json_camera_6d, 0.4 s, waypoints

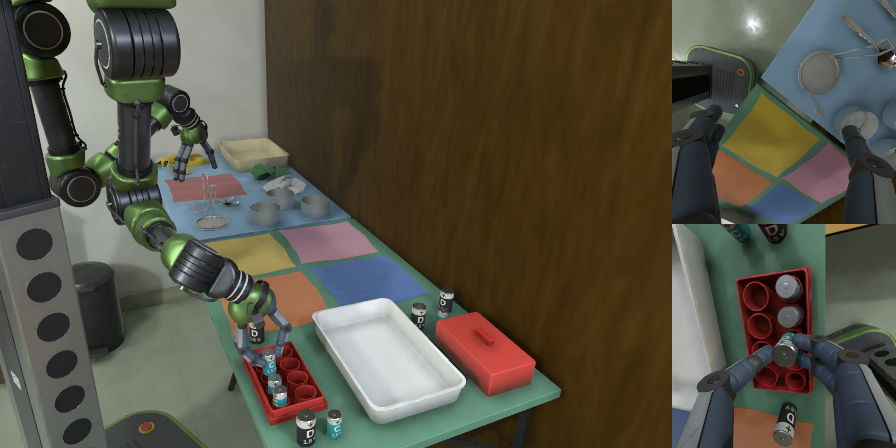R -131 254 1009, 23 91 34, -89 34 -30, 18, tips 0 -18 145, 12 17 146, -12 18 146. L -427 -165 1588, -3 92 40, 52 -33 79, 126, tips 0 75 145, 12 -74 147, -12 -74 147. Base. Camera 1523, 3 -92 -40
{"right": {"position": [-0.131, 0.254, 1.009], "rotation": [0.391, 0.235, -0.890, -0.891, 0.339, -0.302], "gripper": 0.018, "thumb": [0.000, -0.018, 0.145], "index": [0.012, 0.017, 0.146], "middle": [-0.012, 0.018, 0.146]}, "left": {"position": [-0.427, -0.165, 1.588], "rotation": [-0.854, -0.230, 0.467, 0.520, -0.328, 0.789], "gripper": 0.126, "thumb": [0.000, 0.075, 0.145], "index": [0.012, -0.074, 0.147], "middle": [-0.012, -0.074, 0.147]}, "base": [0.000, 0.000, 0.000]}

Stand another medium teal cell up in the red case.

{"right": {"position": [-0.132, 0.265, 1.013], "rotation": [0.398, 0.247, -0.884, -0.900, 0.293, -0.323], "gripper": 0.004, "thumb": [0.000, -0.010, 0.143], "index": [0.012, 0.010, 0.144], "middle": [-0.012, 0.009, 0.143]}, "left": {"position": [-0.426, -0.165, 1.588], "rotation": [-0.853, -0.231, 0.467, 0.520, -0.323, 0.790], "gripper": 0.126, "thumb": [0.000, 0.075, 0.145], "index": [0.012, -0.074, 0.147], "middle": [-0.012, -0.074, 0.147]}, "base": [0.000, 0.000, 0.000]}
